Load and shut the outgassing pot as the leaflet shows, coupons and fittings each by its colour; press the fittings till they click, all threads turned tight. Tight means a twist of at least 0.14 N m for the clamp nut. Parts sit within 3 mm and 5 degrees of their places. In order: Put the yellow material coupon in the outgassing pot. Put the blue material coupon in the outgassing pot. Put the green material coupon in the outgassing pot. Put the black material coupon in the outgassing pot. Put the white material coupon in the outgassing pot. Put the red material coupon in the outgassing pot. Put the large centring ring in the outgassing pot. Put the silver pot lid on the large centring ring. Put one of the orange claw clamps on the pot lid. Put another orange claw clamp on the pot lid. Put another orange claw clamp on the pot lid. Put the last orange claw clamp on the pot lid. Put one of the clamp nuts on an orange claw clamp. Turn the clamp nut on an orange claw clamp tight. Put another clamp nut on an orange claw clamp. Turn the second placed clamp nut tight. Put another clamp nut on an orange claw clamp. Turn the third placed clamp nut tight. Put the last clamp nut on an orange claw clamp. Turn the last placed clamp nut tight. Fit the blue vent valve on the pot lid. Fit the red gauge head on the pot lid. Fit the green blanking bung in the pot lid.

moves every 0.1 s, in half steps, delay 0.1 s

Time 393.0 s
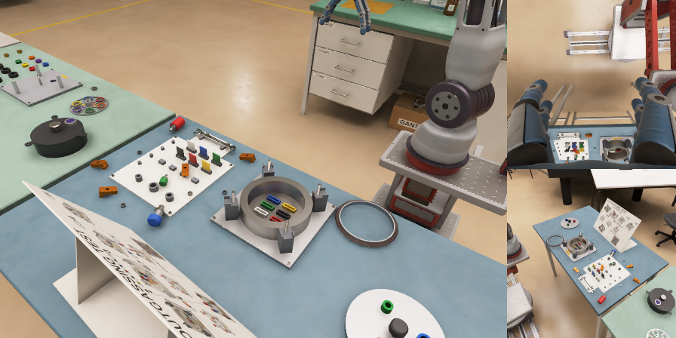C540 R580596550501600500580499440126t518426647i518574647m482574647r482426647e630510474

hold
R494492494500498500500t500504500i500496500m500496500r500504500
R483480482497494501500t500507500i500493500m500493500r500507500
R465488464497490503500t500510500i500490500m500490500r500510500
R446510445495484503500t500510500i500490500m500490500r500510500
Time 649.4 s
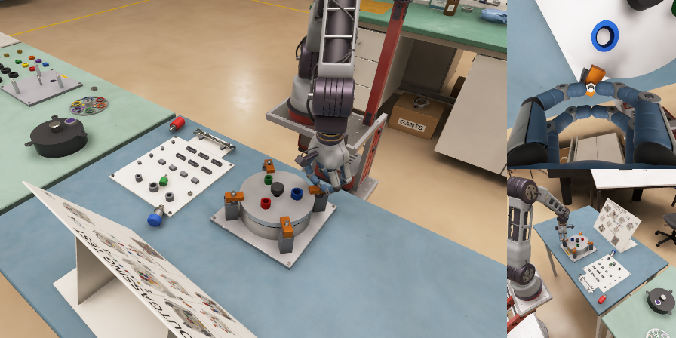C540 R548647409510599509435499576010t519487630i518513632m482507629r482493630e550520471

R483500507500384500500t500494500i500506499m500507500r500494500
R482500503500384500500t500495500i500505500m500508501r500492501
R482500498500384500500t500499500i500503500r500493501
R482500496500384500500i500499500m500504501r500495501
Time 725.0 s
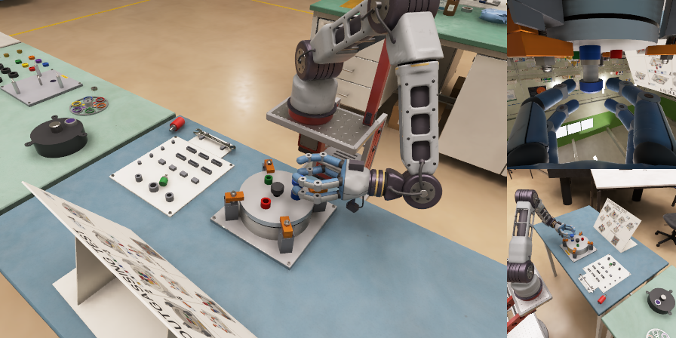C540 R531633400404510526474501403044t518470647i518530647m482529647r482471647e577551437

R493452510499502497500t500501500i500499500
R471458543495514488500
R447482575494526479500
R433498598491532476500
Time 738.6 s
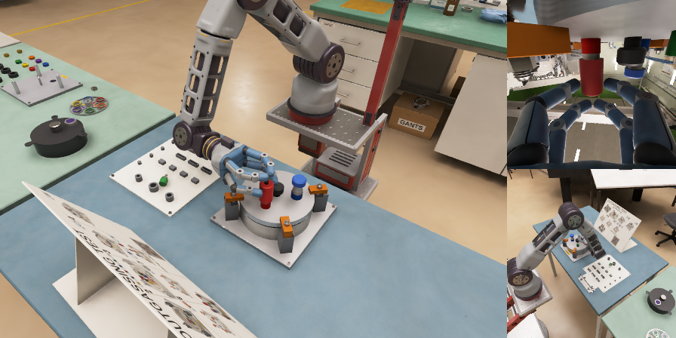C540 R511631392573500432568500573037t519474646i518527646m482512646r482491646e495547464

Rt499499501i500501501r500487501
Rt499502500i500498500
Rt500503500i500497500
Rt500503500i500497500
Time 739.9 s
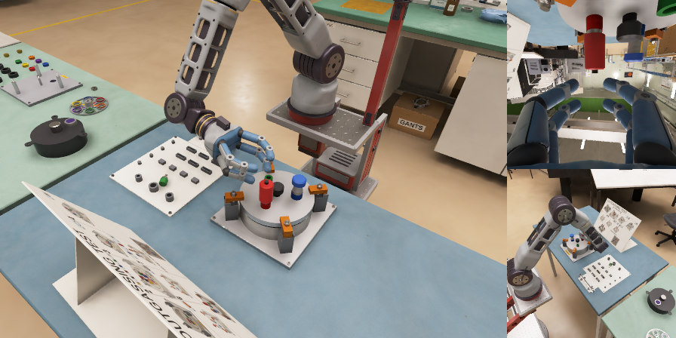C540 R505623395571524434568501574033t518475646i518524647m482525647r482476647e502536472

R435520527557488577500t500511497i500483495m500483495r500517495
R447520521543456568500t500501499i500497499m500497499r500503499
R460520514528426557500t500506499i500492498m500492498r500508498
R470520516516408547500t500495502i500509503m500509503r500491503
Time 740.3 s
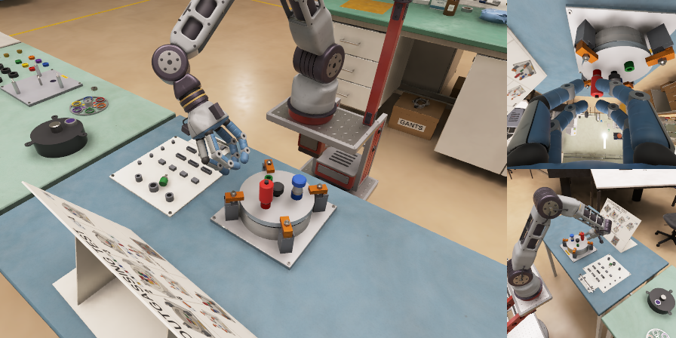C540 R492628402553577465549506587017t518481645i518515644m482515644r482485644e514526480

R477518520508398540500m500507502
R478518524501394536500i500508502
R475516526494392532500
R473516527488392525500
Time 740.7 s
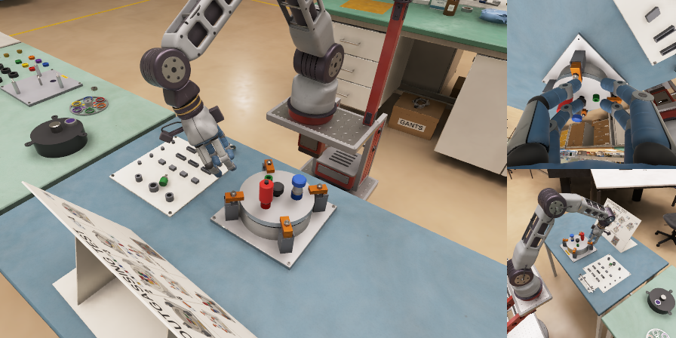C540 R486631407539592503474508596028t518478646i518522647m482521646r482478647e514530471

R468516528483392520500
R464516526482392515500
R461516523484390510500
R457516522484390503500
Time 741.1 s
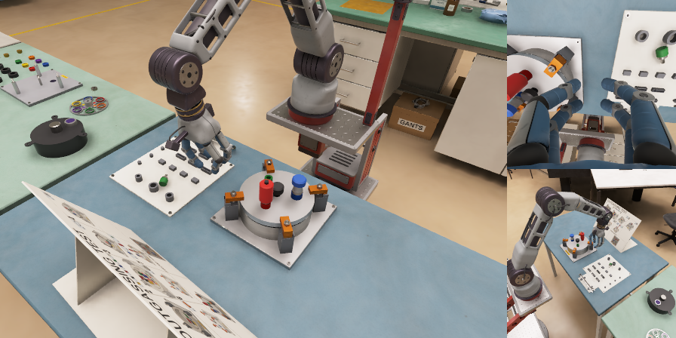C540 R477635413518597514411510545029t518478647i518523647m482522646r482478647e517529470

R454514519488390498500
R453514515492390498500
R455514509497390497500
R456512507499390497500
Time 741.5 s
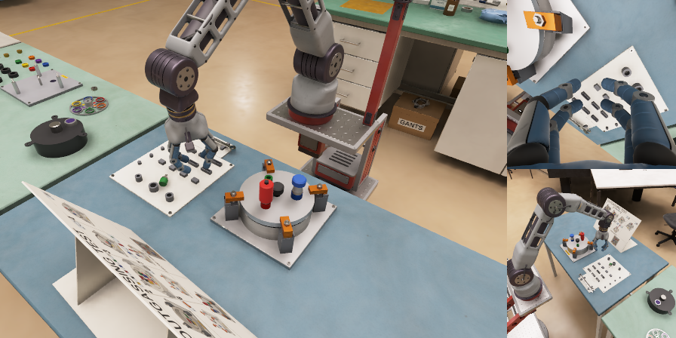C540 R467638417507598516407512464029t518478647i518523647m482522646r482478647e515530471

R456512505501390498500
R459514504503390499500
R461514502503390499500
R463514503503390499500
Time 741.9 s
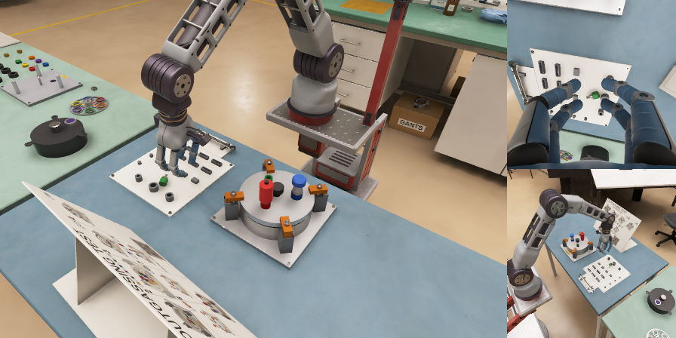C540 R457641418494598517464514408029t518478647i518523647m482522646r482478647e513531469

R463514503502390501500
R465516504502390501500
R468516507502390501500
R469518511501392503500
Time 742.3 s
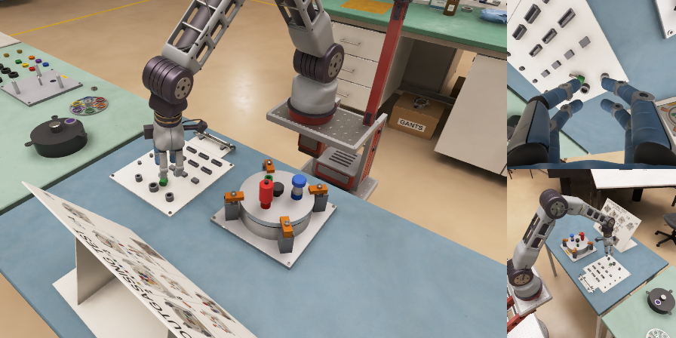C540 R449644418484598509544516412029t518478647i518523647m482522646r482478647e512531471

R472520514501396503500
R477524514501402503500
R481528513499414502500
R488534511499436502500
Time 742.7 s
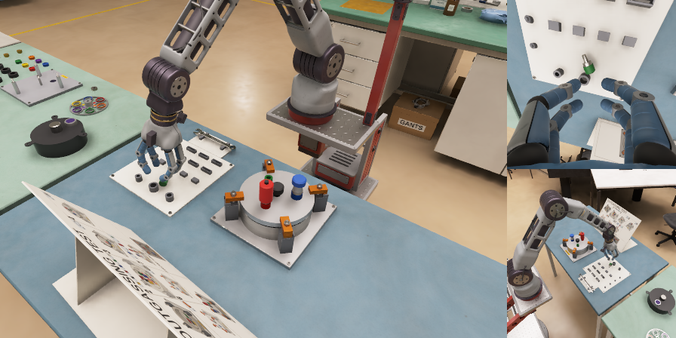C540 R444649421481598496593517466029t518478647i518523647m482522646r482478647e510530475

R496532507499460502500
R499520502500482500500
hold
hold
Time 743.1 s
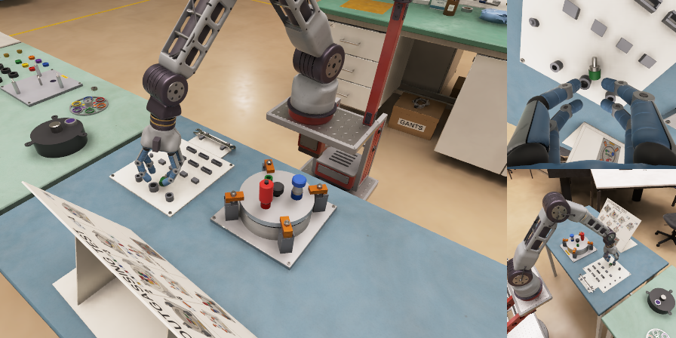C540 R442655422482598491598517491029t518478647i518523647m482522646r482478647e507531476

hold
R502514501
R502528501
R500532500
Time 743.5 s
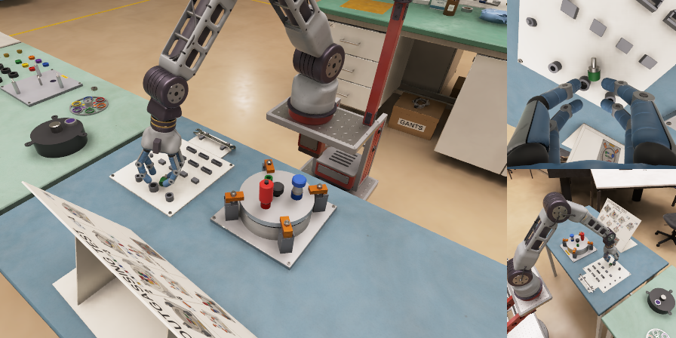C540 R443657422482598491598517490029t518478647i518523647m482522646r482478647e506532475

R500526500
R500522500
R500516500
Rm500502501
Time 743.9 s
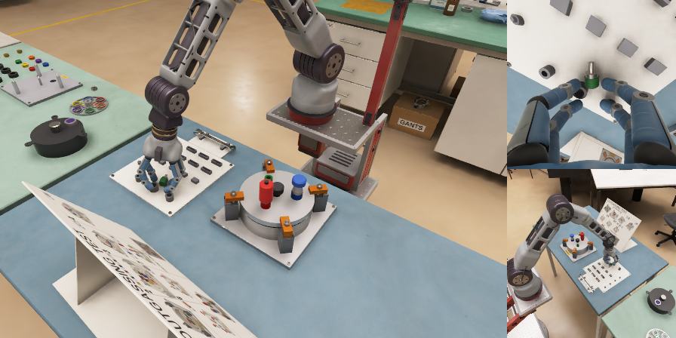C540 R443662422482598491598517490029t518478647i518523647m482520646r482478647e504534473

R500504500
Rm500505502
Rt500503500i500496500m500500501r500504500
Rt500505500i500495500m500497501r500505500
Ri500495500r500506500
Rt500505500i500495500m500496501r500506500
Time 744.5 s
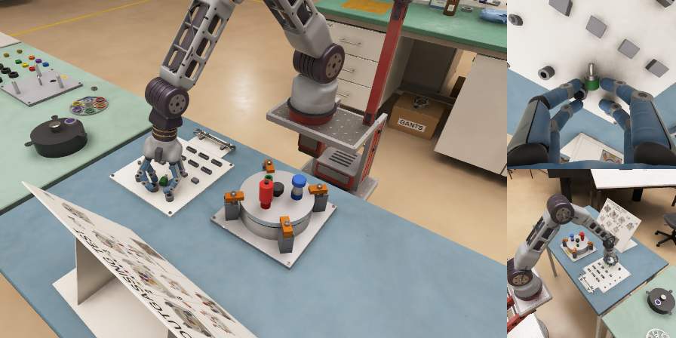C540 R442662422482598490598517491024t518480647i518520647m482519646r482479647e503535473

Rt500505500i500495500m500495500r500506500
Rt500501500i500499500m500495500r500506500
Rt500499500m500494500r500506500
Rm500495500r500506500
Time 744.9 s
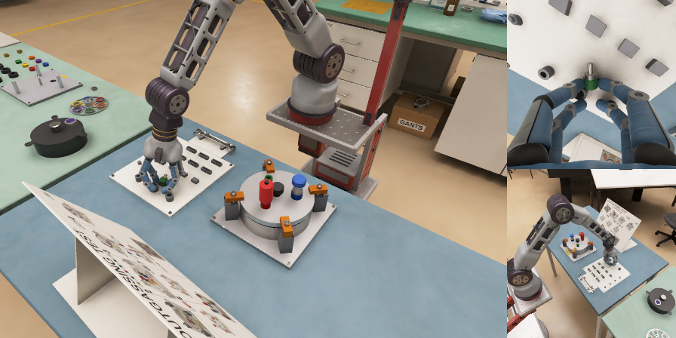C540 R442662422482598490598517490018t519483647i518517647m482513647r482485647e503535473

Rm500494500r500506500
Rm500494500r500506500
Rt500502499i500498499m500498499r500502499
Rt500506498i500491497m500494496r500507496
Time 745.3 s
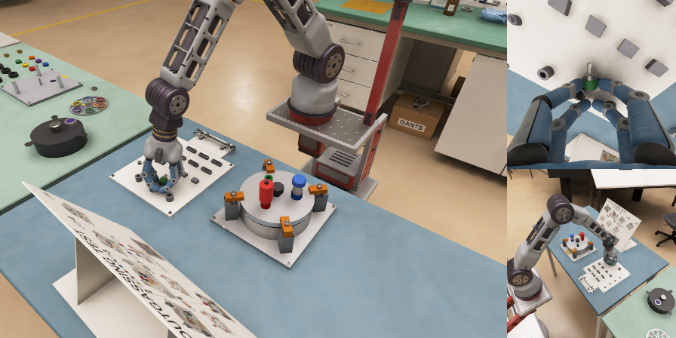C540 R443663422482598491598517490019t519482647i518517647m482507647r482492647e503535473

Rt500511496i500485494m500488493r500513493
hold
Rt500507498i500491497m500493497r500507497
Rt500505498i500493498m500495498r500505498
hold
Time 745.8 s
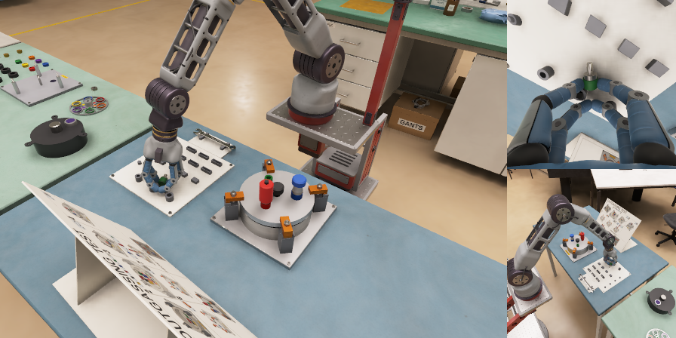C540 R443663422482598491598517490016t519483646i518516646m482506645r482494646e503535473

hold
R503482499500508500500
R505462497500520500500
R512458495500548500500
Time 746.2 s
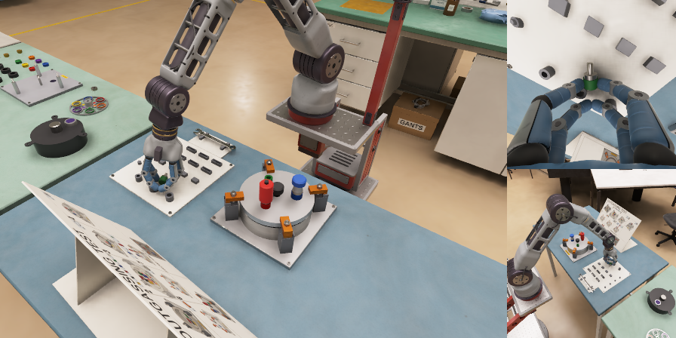C540 R443660422482598491598517486017t519483646i518516647m482506646r482494646e504534473

R518468495499576497500
R525472495499590497500t500506498i500492497m500494497r500506497
R530476499498596499500t500507497i500490496m500492496r500508496
R534482500498602499500t500508497i500488495m500491495r500510495
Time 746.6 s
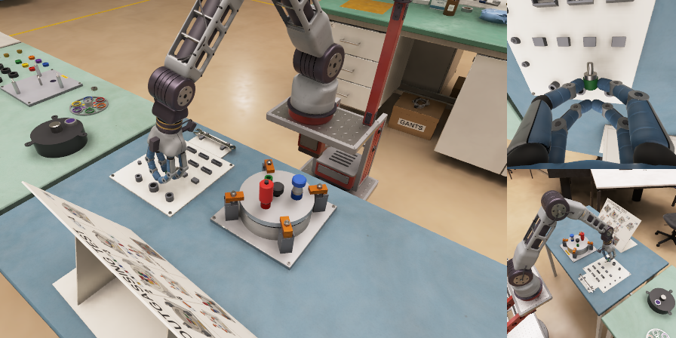C540 R447653421480598502575516436017t519483646i518516646m482506645r482494646e509531473

R535484503499606497500t500509497i500487495m500489495r500511495
R534484505499608497500t500510496i500485494m500488494r500512494
R536484507498610499500t500512496i500484494m500486494r500514493
R539484508497610501500
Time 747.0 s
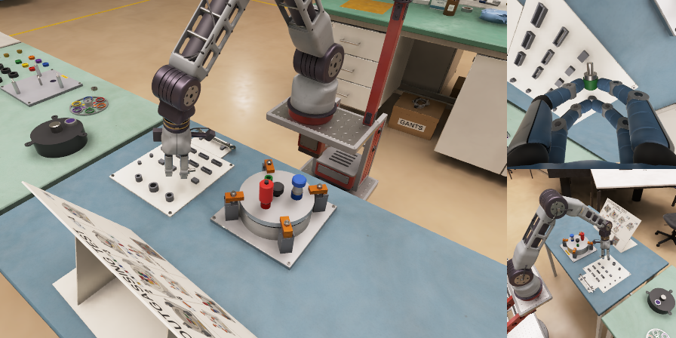C540 R455649423487598514506515401016t519483646i518515646m482505645r482494645e512531471

R542486507497610501500
R542486505497610501500t500511496i500483493
R544486506497610501500
R547486504501610503500
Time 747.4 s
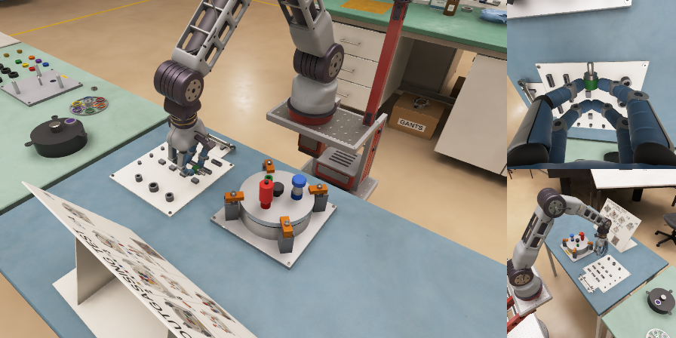C540 R465646424499598518431512429016t519484646i518516646m482505645r482494645e514529471

R546486500505608504500
R547486496511608506500
R548484494516608503500
R546486487520608498500
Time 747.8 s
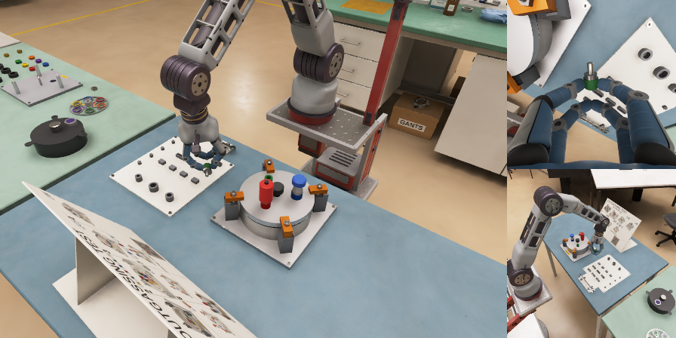C540 R475643424510598519401510503016t519484646i518516646m482505645r482494645e517527473

R543486484523606493500
R539486483525604487500
R535484484525604481500
R533484483522604471500
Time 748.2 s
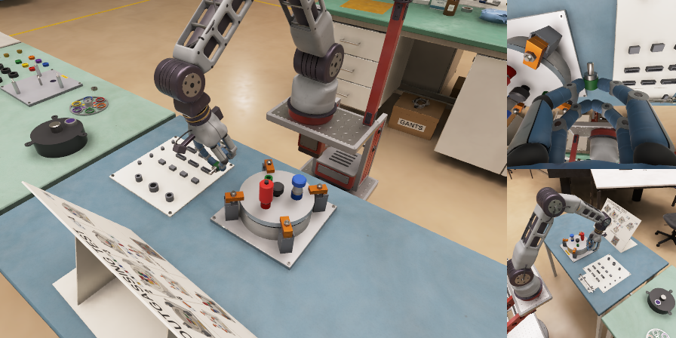C540 R485639421532593520433508574016t519484646i518516646m482505645r482494645e516529470

R528484484518602464500
R527486488511600457500
R526486491502598454500
R533482494495574437500
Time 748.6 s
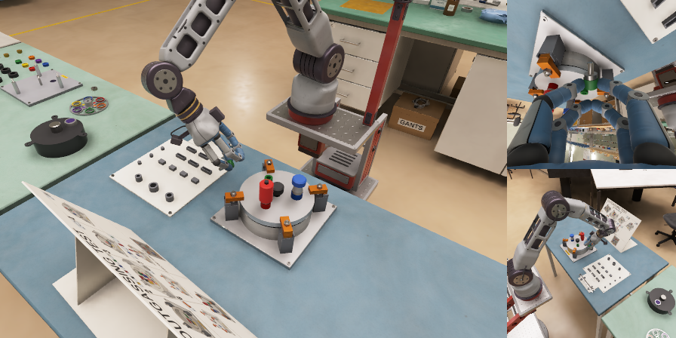C540 R493635417562578493505505600016t519484646i518516646m482505645r482494645e509531473

R545480491486536414500
R554484488475512402500
R560486490470502402500
R551502491474500418500
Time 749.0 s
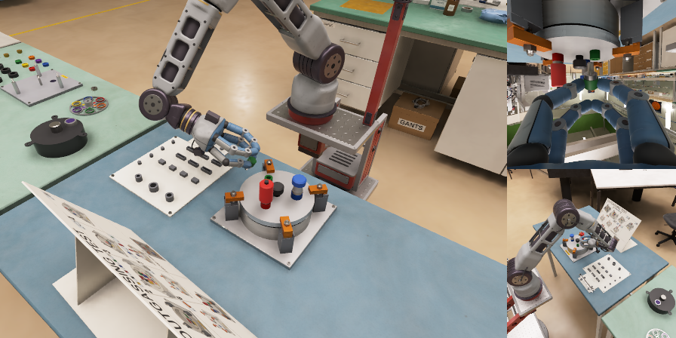C540 R504629414591525468532500595016t519484646i518516646m482505645r482494645e497539473

R535528494482500446500
R519530500490500472500
R508516501495500488500t500509497i500486495m500489495r500511495
Rt500505498i500491497m500494497r500507497
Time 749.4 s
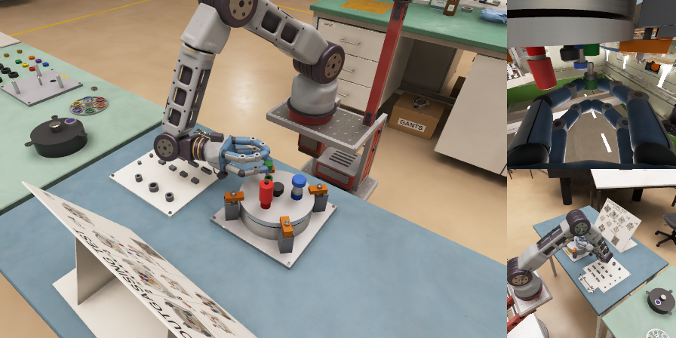C540 R511632413594489468532499595016t519484646i518516646m482505645r482494645e487556463

Rt500504498i500492497m500496498r500505498
hold
R500502500m500495498
R499506502501500498500i500493498
R499510502
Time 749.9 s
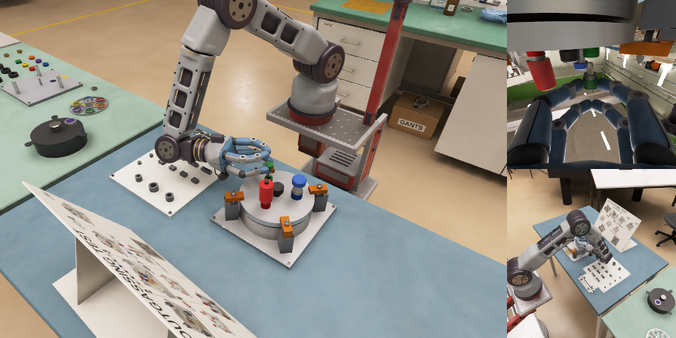C540 R511632413594488468532500595017t519483646i518516646m482506646r482494646e487557463

R500512500
R502512501
R502510501
R500506500
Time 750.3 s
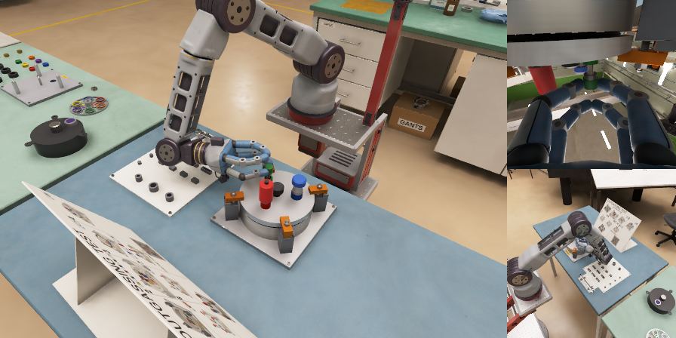C540 R511635413594487468532499595017t519483646i518516647m482506646r482494646e486560462

hold
hold
R500502500t500507498i500490496m500492497r500507497
R500504500t500512496i500483493m500485493r500514493
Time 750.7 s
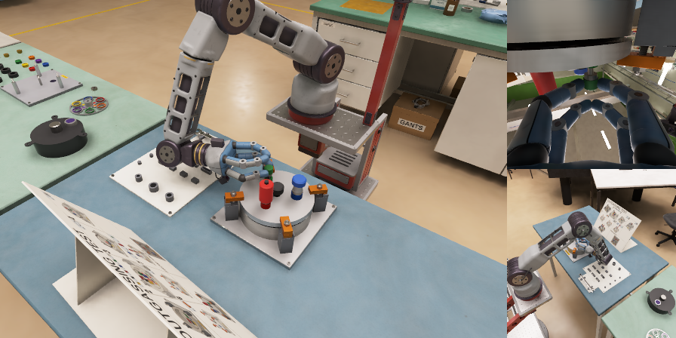C540 R511636413594487468532499595017t519483646i518516647m482506646r482494646e486560462

R500506500t500516494i500477489m500480489r500520489
R500508500t500519492i500472486m500476486r500524486
R500508500499500502500t500521490i500468483m500472482r500528482
R502510501501500504500t500524487i500464479m500469478r500532478
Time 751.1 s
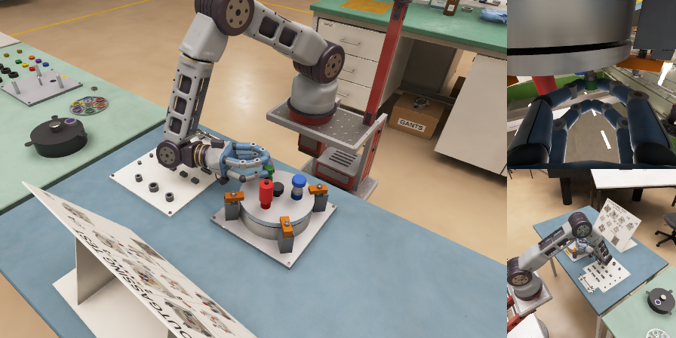C540 R511636413594487468532499595015t518485646i518515646m482505645r482495645e485561462

R503512499502500507500t500527485i500461475m500465474r500535474
R501510498504500508500t500530482i500457471m500462470r500538470
R501512498503500509500t501531482i500456469m500461468r500540468
R503516499503500509500t501530482
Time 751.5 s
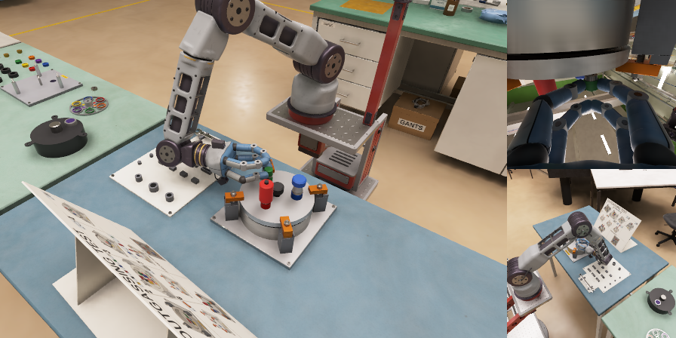C540 R511638413594492468532499595014t517486645i518515646m482504645r482495645e486560462

R503516499503500509500
R503516499504500508500
hold
hold
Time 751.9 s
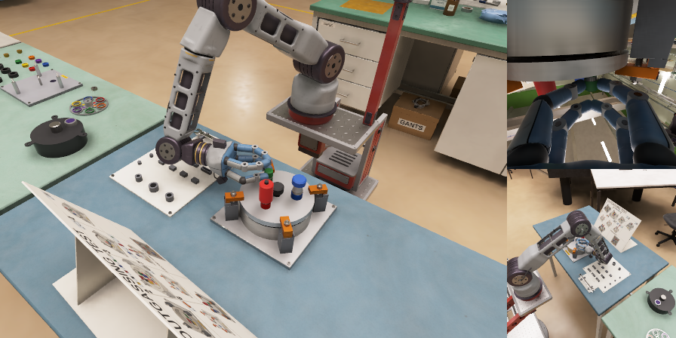C540 R512639413595497468532500595014t517486645i518515646m482504645r482495645e486558462

R500508500499500497500
R497504501498500493500
R497500501497500489500
R497498501495500488500
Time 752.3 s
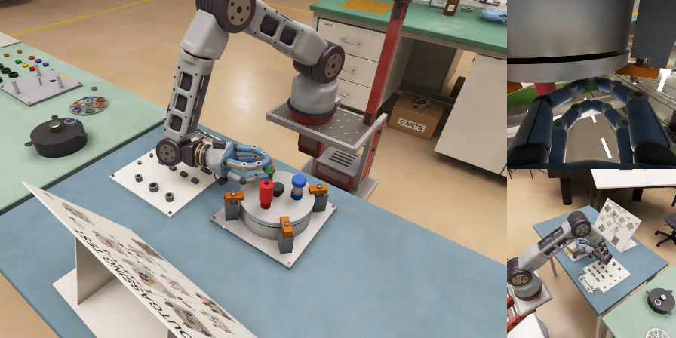C540 R511639413594493468532499595014t518485645i518515646m482504645r482495645e486559462

R497498501496500492500
hold
R500500500
R500502500
hold
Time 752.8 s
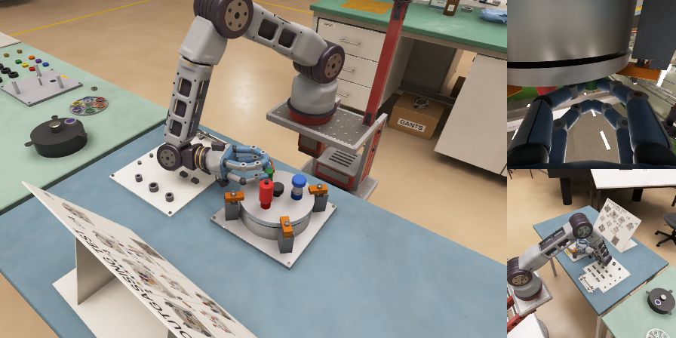C540 R511639413594488468532500595014t518485645i518515646m482504645r482495645e485562461

hold
Rt500517492i500475488m500478487r500523487
Rt501500500i500499500m500499500r500501500
Rt500499500i500501500m500501500r500499500
hold
Rt500500499m500500499r500500499
Ri500500499r500500499
Rt500496500i500504500m500504500r500496500
Rt500491501i500507500m500511501r500489501
Rm500514501r500487501
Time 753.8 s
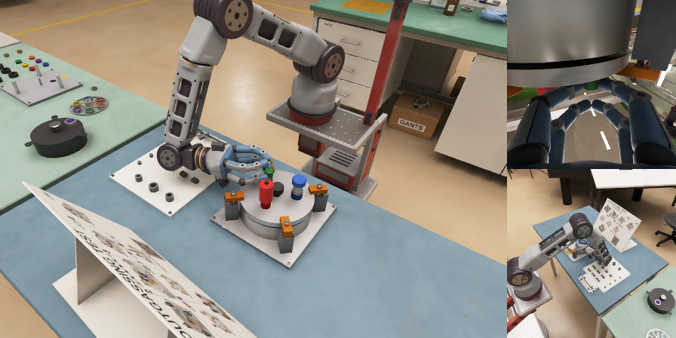C540 R511639414594488468532500595023t519481646i518519646m482508645r482491645e485562461

Rt500496501i500503500
Rt500501500i500499500m500507500
Rr500497500
Rt500503500i500499500m500502500
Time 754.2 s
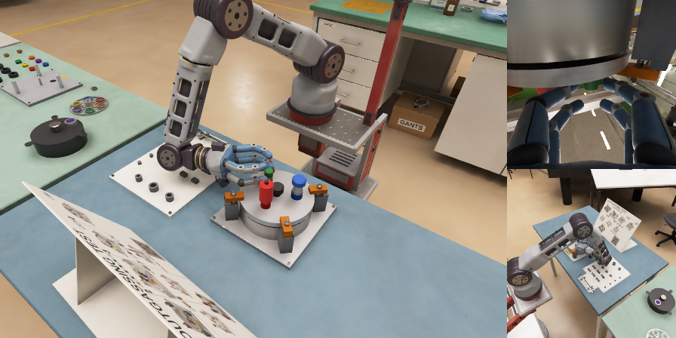C540 R511639414594488468532500595032t519475647i518523646m482521646r482479646e485562461

hold
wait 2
R500488500
R500472500
R495458503
